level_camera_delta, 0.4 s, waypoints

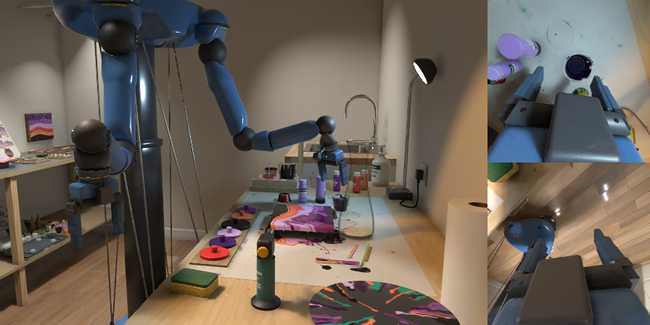R -331 294 842, 0 100 0, -60 0 -80, 94. L 354 305 1500, 21 96 16, 58 1 -81, 94. Base. Camera 426, 0 15 99, 100 1 0

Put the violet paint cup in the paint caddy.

R500500501500501500500 L516522484499502500500 B500500500
